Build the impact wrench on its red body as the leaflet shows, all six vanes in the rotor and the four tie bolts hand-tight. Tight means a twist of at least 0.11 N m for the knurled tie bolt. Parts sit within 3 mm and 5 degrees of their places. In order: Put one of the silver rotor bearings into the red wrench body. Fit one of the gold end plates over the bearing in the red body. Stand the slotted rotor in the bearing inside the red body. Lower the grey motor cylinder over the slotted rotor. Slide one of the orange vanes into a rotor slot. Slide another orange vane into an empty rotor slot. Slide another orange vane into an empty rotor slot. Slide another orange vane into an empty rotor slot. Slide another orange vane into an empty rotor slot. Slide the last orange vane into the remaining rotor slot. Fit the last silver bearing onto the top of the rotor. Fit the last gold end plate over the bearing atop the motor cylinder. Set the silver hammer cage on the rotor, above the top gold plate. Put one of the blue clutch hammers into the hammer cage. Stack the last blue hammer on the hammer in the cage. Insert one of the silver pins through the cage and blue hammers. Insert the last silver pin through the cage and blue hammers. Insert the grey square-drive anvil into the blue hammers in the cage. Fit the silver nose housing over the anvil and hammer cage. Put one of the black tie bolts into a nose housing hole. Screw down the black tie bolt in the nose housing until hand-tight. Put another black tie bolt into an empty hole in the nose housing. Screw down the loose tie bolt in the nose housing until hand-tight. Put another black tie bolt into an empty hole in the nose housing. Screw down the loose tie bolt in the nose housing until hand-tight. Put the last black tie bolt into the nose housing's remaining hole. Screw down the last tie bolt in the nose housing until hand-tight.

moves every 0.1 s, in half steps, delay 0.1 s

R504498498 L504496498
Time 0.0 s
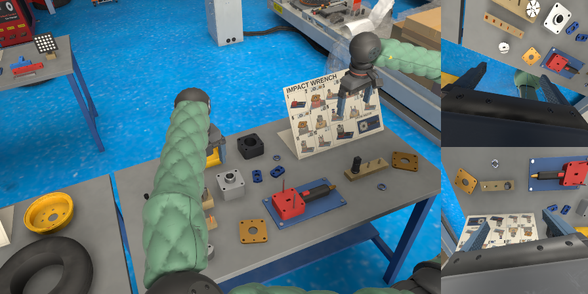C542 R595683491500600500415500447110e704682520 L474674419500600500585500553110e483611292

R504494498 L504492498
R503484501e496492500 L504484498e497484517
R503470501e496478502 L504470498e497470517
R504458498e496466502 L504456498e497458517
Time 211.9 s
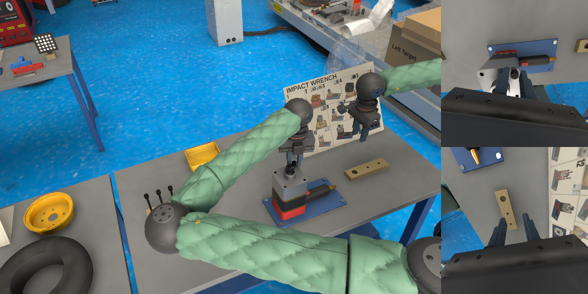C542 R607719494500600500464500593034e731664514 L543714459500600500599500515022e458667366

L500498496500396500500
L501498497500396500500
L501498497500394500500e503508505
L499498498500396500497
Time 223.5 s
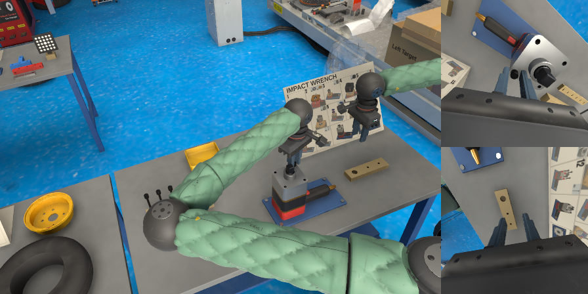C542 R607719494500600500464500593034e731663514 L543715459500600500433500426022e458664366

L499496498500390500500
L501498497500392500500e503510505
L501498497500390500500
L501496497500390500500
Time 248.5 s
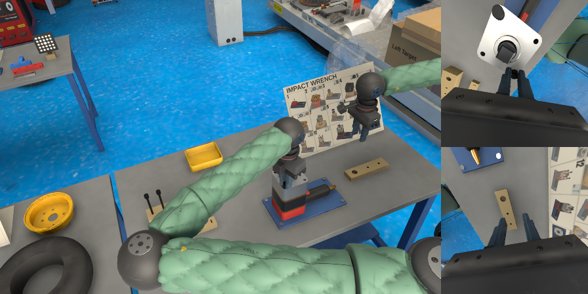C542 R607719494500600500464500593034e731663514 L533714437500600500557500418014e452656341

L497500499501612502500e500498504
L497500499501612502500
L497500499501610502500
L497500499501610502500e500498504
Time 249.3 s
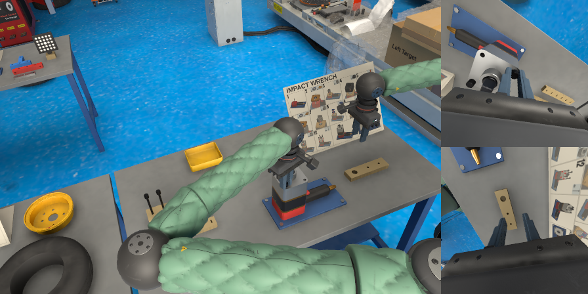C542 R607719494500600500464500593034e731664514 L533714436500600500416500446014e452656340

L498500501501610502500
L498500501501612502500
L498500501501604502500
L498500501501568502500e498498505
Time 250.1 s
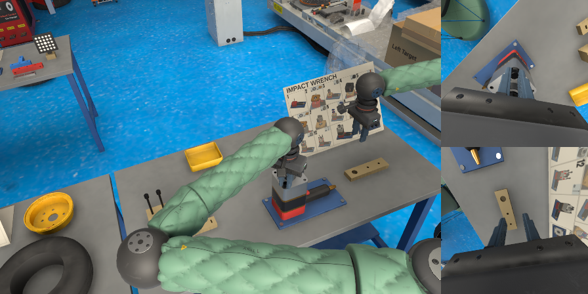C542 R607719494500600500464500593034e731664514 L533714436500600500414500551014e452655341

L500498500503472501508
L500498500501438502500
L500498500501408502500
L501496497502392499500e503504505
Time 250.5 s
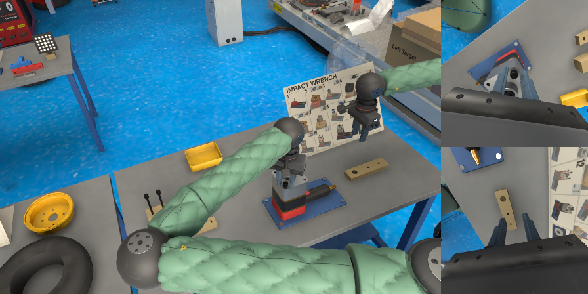C542 R607719494500600500464500593034e731664514 L533714437499600500405500530028e452655341

L501496497502388499500
L501496497502390499500
L501498497500388500500e502506508
L501498497500388500500
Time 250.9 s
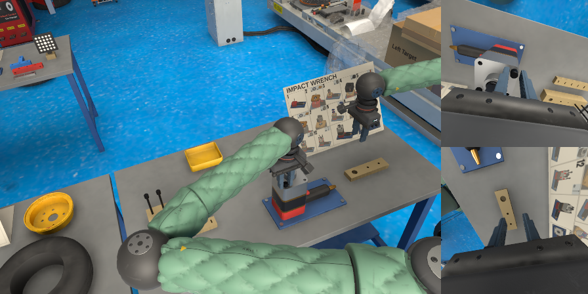C542 R607719494500600500464500593034e731663514 L533714437500600500412500453022e452656340

L502500499500386500500e499500507
L502500499502388499500
L502496499500388500500
L501494497500388500500
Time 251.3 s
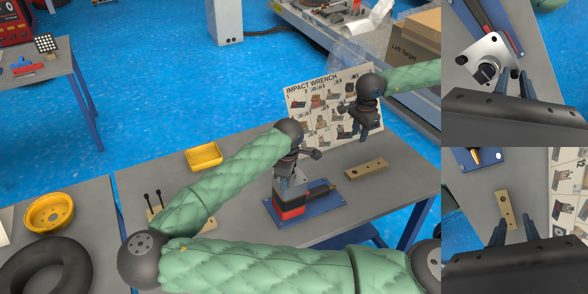C542 R607720494500600500464500593034e731664514 L533715437500600500474500403022e452656340

L501500497500388500500e502506508
L501500497502388499500
L502498499502388499500e500500504
L501500497500388500500
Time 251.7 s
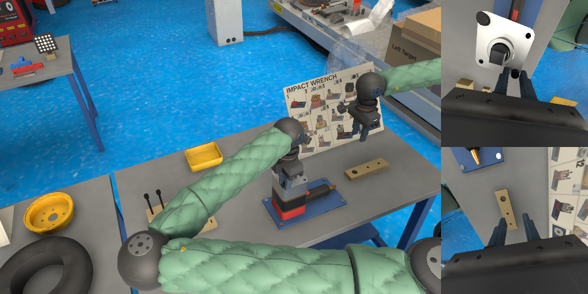C542 R607719494500600500464500593034e731663514 L533714437500600501553501415022e452657340

L502496499500390500500
L502498499502390499500
L501498497502388499500e502504504
Re490502503 L501498497501388497500
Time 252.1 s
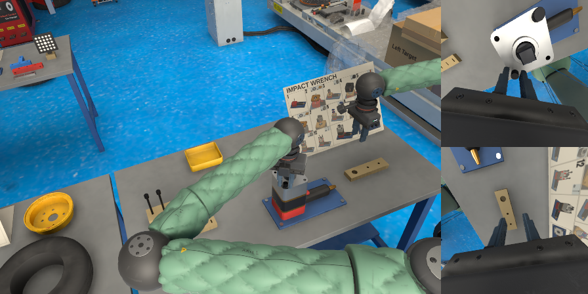C542 R607719494500600500464500593034e731664514 L533714437499600501598501479022e452658341

L501496497501388497500e503502507
L501502497499388498500
L500492500500390500500
L501502497500390500500e502504508
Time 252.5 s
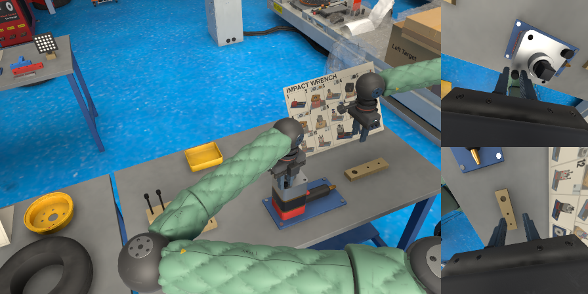C542 R607719494500600500464500593034e731662514 L533714437500600500581500558022e452658340

L501498497502388499500
L502496499502386499500
L502496499500388500496
L501500497500388500500e503504510
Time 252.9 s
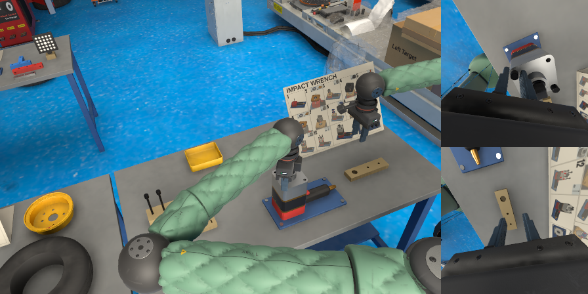C542 R607719494500600500464500593034e731663514 L533714437500600501514499599022e452659340

L501500497500398500487
hold
L502498499502502499500
L502498499502556499500
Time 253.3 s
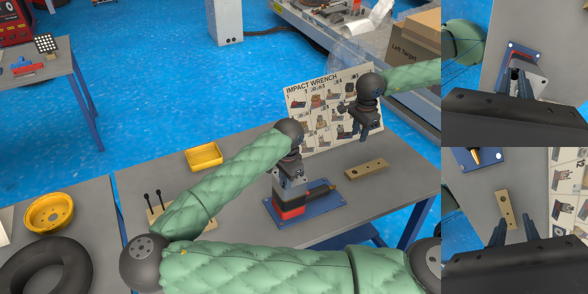C542 R607719494500600500464500593034e731663514 L533715436500600500451500587015e452659340

L502498499500594500500e501500506
L502498499500610500500
L502498499501612502500
L502496499501614502500e502500508
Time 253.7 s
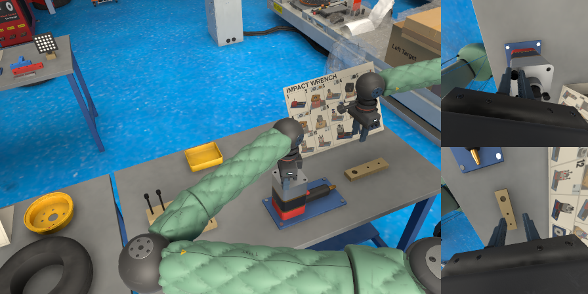C542 R607719494500600500464500593034e731663514 L533715436500600500505500600015e452659340

L501496497500614500500
L501496497500610500500e500494504
L501496497501610502500
L501496497499612503500
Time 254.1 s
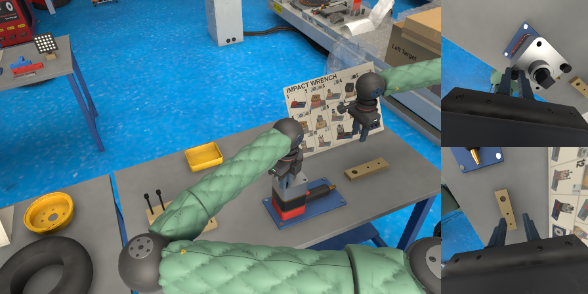C542 R607719494500600500464500593034e731664514 L533715437500600501577499564015e452658340

L501496497499610503500e502500508
L500496496501614502500
L500496496501612502500
L498496496499612503500e502502508
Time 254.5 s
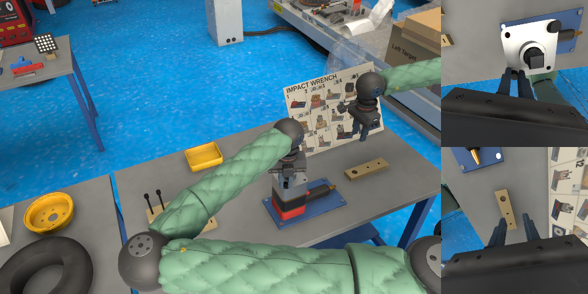C542 R607719494500600500464500593034e731662514 L533715437500600501599500488015e452658340

Re495510503 L498496496499612503500
L498496496499612503500e500492509
L498496496499612503500
L496496497499610503500
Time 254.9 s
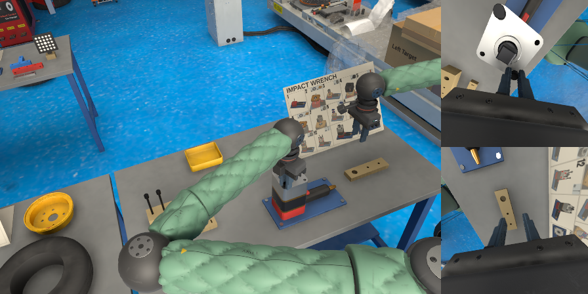C542 R607719494500600500464500593034e731665514 L533715437501600501551500414015e452657340

L496496497501612502500e503498505
L496496497501612502500
L497496499501612502500
L497496499501612502500e502502508
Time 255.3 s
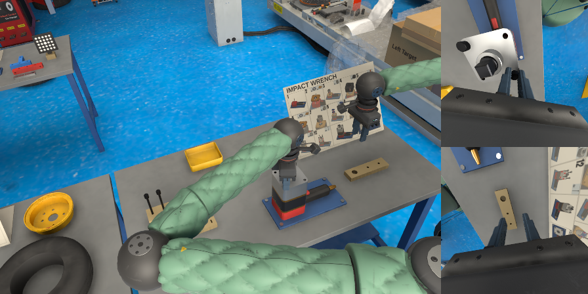C542 R607719494500600500464500593034e731663514 L533715436501600500483500402015e452656340

L497496499502610504500
L497496499502612504500
L497496499501612502500e501496506
L498496501501612502500
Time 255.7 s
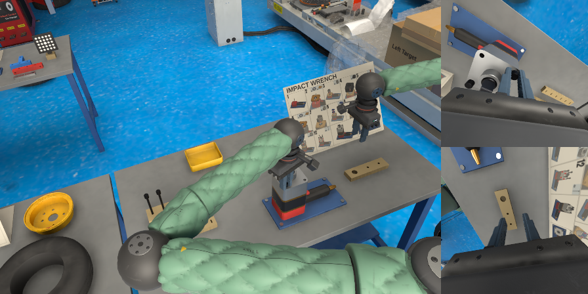C542 R607719494500600500464500593034e731663514 L533715436500600500416500445015e452657340

L498496501501612502500
L498496501501612502500e502498508
L498496501501606502500
L500496500501564502500
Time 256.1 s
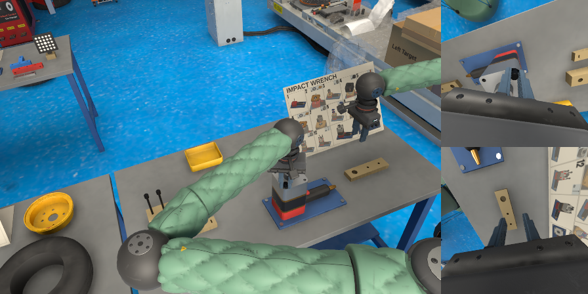C542 R607719494500600500464500593034e731663514 L533715436500600500403500525015e452656341

L500496500501524502500
hold
hold
L500496500502488499514
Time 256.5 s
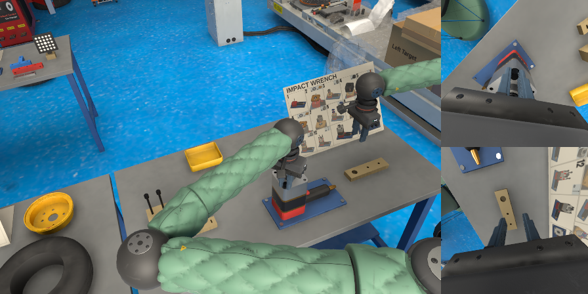C542 R607719494500600500464500593034e731663514 L533715436500600500414500551015e452655340

L500496500502470499507
L500498500501436502500
L502498499500406500500e503502512
L502496499500392500500
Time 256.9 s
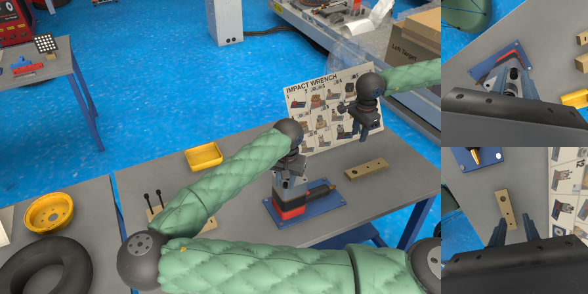C542 R607719494500600500464500593034e731663514 L533715436500600500402500521022e452656341

L501496497500390500500
L501498497500390500500e502506508
L499498498502390499500
L502498499502388499500e500500504
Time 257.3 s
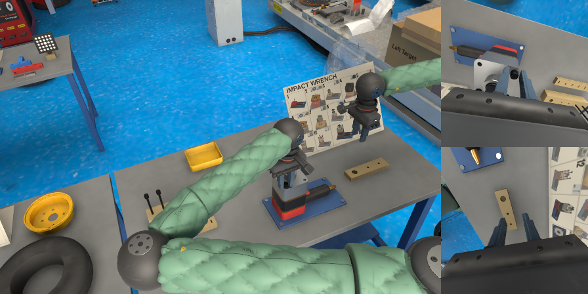C542 R607719494500600500464500593034e731663514 L533715436500600500412500453022e452656340

L501496497500390500500
L502496499500388500500
L502496499500388500500
L501498497500388500500e502508508
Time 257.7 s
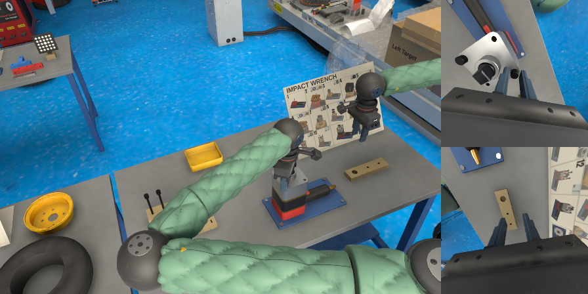C542 R607719494500600500464500593034e731664514 L533715437500600501474501403022e452656340

L501498497500388500500
L501498497502390499500e499500503
L501500497501388497500
L499496498499388498500
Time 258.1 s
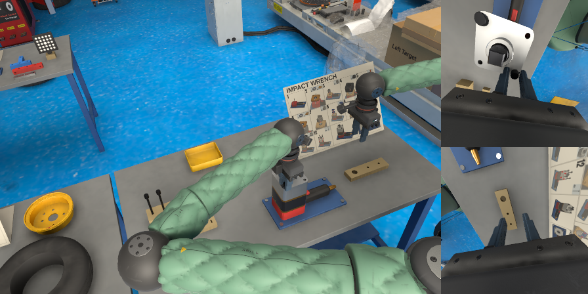C542 R607719494500600500464500593034e731664514 L533715436499600501552501415022e452657340

L502494499500390500500
L504498498500388500500e502504508
L502498499500388500500
L501496497502386499500
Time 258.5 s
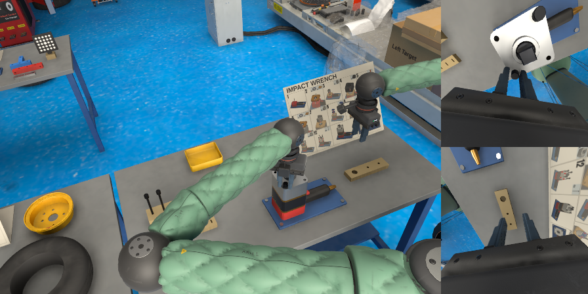C542 R607719494500600500464500593034e731664514 L533715436500600500598501479022e452658340

L501500497502390499500e500508504
L501496497501390497500
L502496499499388498500
L502494499500386500500e501502506
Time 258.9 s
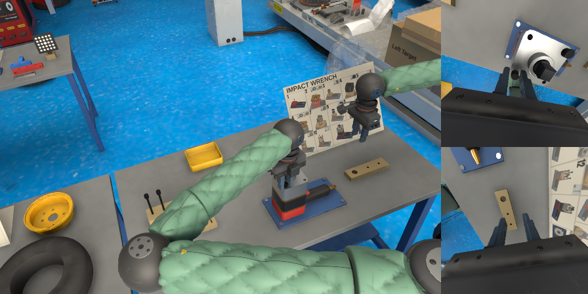C542 R607720494500600500464500593034e731665514 L533715436500600501582500557022e452659340

L501500497500390500500
L501498497502388499500
L501502497502390499497e499506503
L500496500500388500500
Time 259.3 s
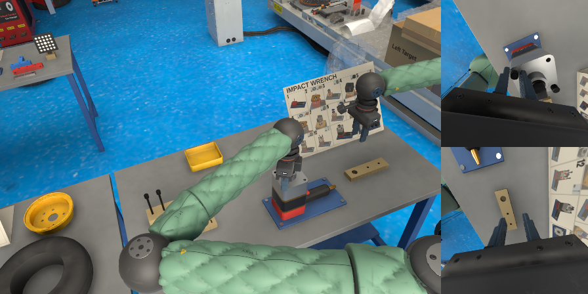C542 R607719494500600500464500593034e731663514 L533715436500600500514500599022e452659340

L502496499500398500485
L502494499500446500500
L502494499502504499500
L502494499502558499500
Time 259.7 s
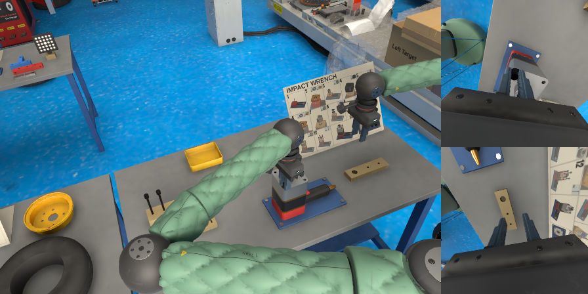C542 R607719494500600500464500593034e731664514 L533715436500600500451500587014e452660340

L502494499500594500500e500494504
L502494499501610502500
L502494499501612502500
L502494499500610500500
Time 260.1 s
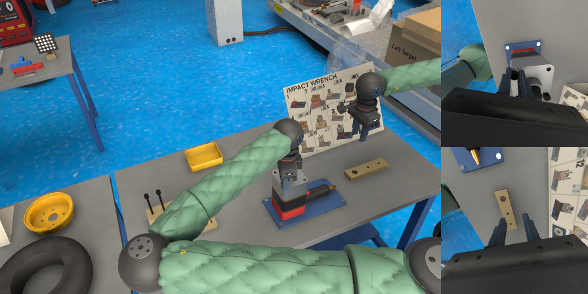C542 R607719494500600500464500593034e731663514 L533715436500600501507499600014e452659340

L501494497500610500500e500494504
L501494497501612502500
L501494497499612503500
L501494497499612503500e502500508
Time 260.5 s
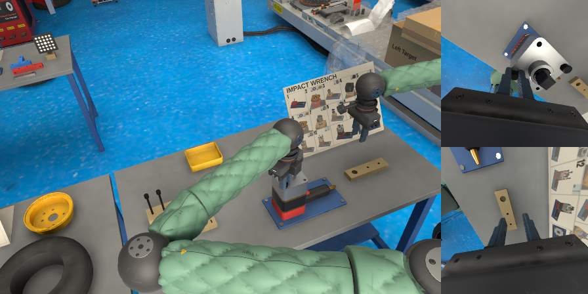C542 R607719494500600500464500593034e731664514 L533715437500600501577499564014e452658340

L501494497500612500500
L500494496500612500500
L500494496499614503500e499498507
L498494496499612503500
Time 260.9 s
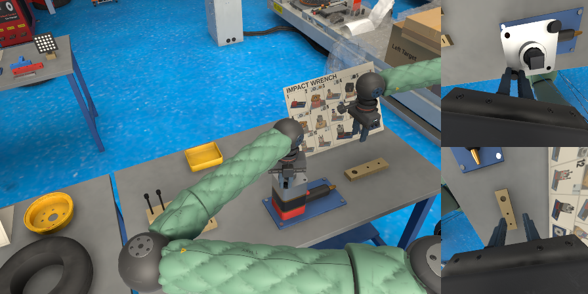C542 R607719494500600500464500593034e731663514 L533715437500600501599500488014e452658340

L498494496499612503500e501496506
L498494496501612502500
L498494496501612502500
L496494497499610503500e498498505
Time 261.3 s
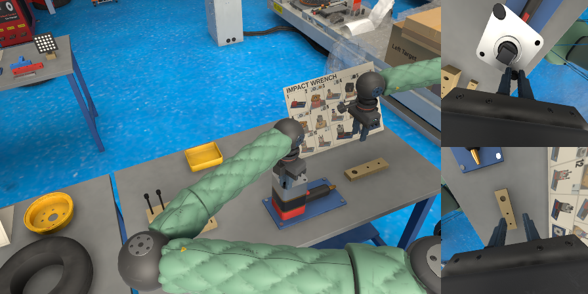C542 R607719494500600500464500593034e731662514 L533715437500600501559500419014e452657340

L496494497499610503500
L496494497501610502500
L496494497501614502500e503496505
L497494499501610502500
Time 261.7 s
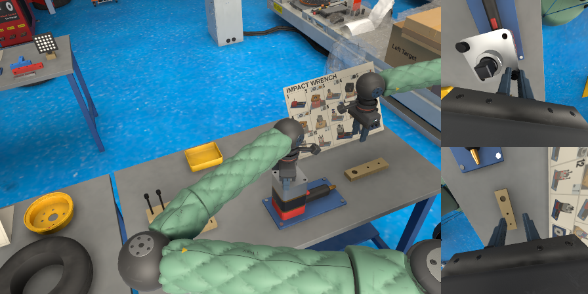C542 R607719494500600500464500593034e731664514 L534715436501600500481500402014e452658340

L497494499501612502500
L496494500501612502500e501498506
L497494499501610502500
L498494501503610501500
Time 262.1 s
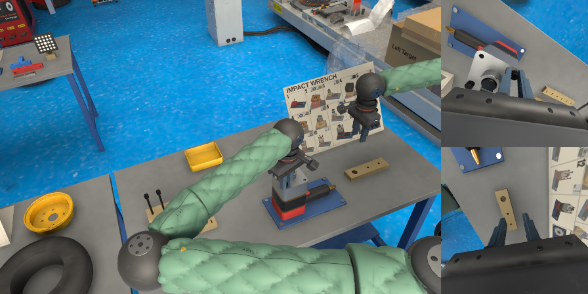C542 R607719494500600500464500593034e731663514 L533715436501600500416500446014e452656340

L498492501503612501500e500496504
L498492501503612501500e501492506
L498492501503602501500
L500492500503566501500
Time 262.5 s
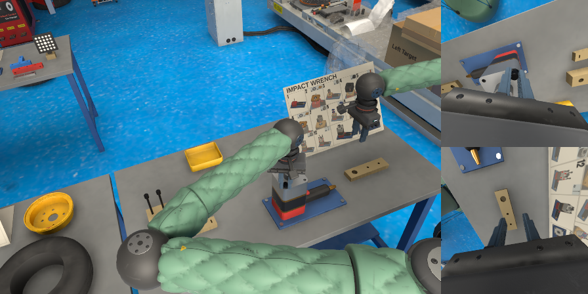C542 R607719494500600500464500593034e731664514 L533715436500600500403500524014e452655340

hold
hold
hold
L500494500501488502514
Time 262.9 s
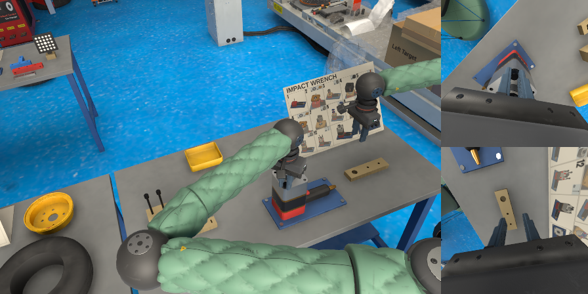C542 R607719494500600500464500593034e731664514 L533715436500600500414500551014e452656340

L500496500501472502508
L501498502502438499500
L502500499502406499500e500502504
L501498497500390500500
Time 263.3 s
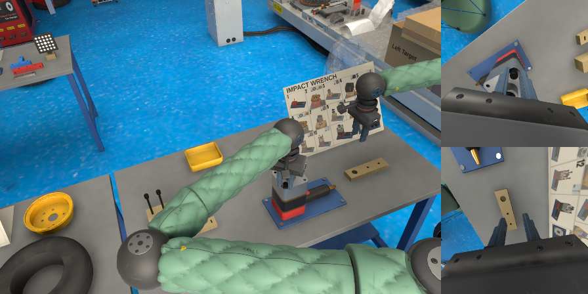C542 R607719494500600500464500593034e731664514 L533715437500600500405500531022e452656340

L501496497500388500500
L501498497500388500500
L502496499500388500500e499502507
L502496499502390499500
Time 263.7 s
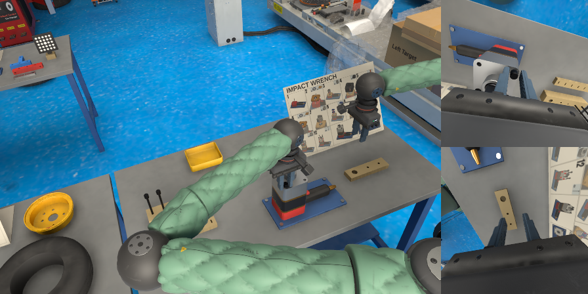C542 R607719494500600500464500593034e731664514 L533715436500600500412500452022e452657340

L502496499502388499500
L501498497500388500500
L501498497500388500500e503506510
L501496497500390500500
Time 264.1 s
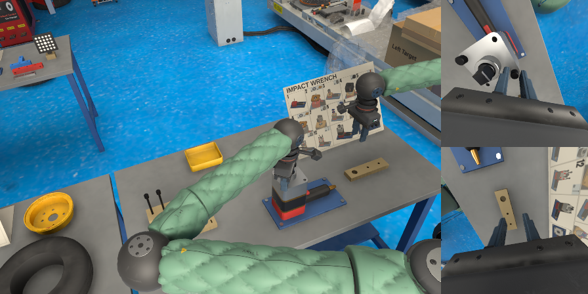C542 R607719494500600500464500593034e731664514 L533715437500600501475501403022e452657340

L501496497499390498500e500500504
L501500497499390498500
L500496500500386500500
L502496499500388500500
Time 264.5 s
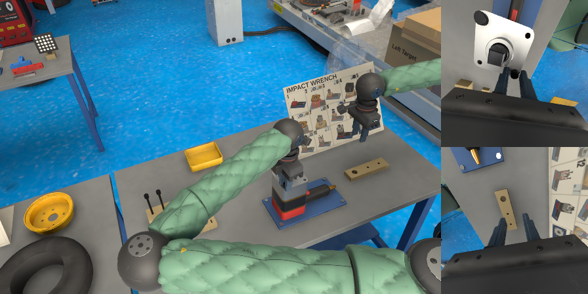C542 R607719494500600500464500593034e731664514 L533715436500600500553500415022e452657340

L501498497502388499500e503504505
L501498497502390499500
L501496497502388499500
L502498499500390500500e499506507
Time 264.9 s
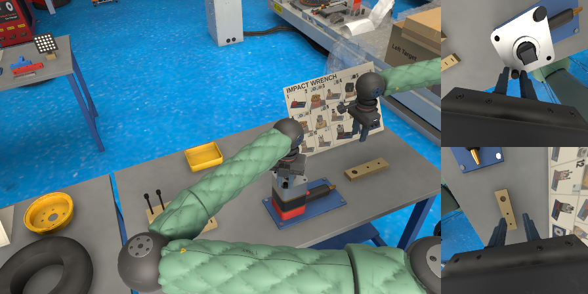C542 R607719494500600500464500593034e731663514 L533715437500600501598500480022e452658340

L502496499500390500500
L502496499500390500500
L501494497501388497500e501500502
L501498497501386497500
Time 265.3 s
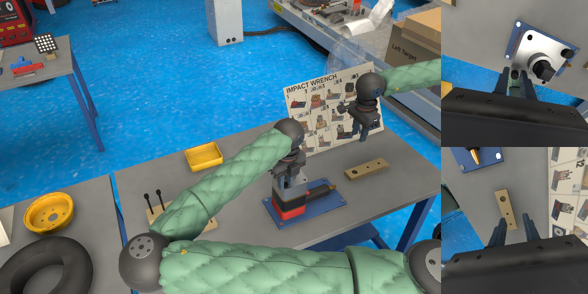C542 R607719494500600500464500593034e731664514 L533715437499600500582500557022e452659341

L501498497500386500500
L502500499500388500500
L500496500502390499496e503504507
L501496497502390499500
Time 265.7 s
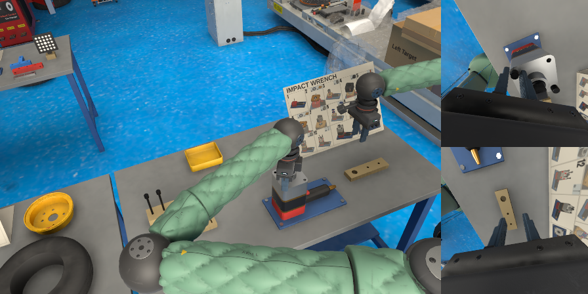C542 R607719494500600500464500593034e731664514 L533715437500600500513500599022e452660341

L501496497500398500484
L501500497500448500500
L500500500500504500500
L500500500500558500500e502496508
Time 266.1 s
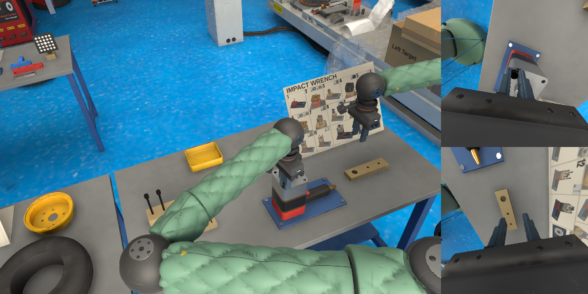C542 R607719494500600500464500593034e731663514 L533714436500600500451500587015e452660340

L500500500500594500500
L502500499501610502500
L502498499501614502500e501502506
L501498497500616500500
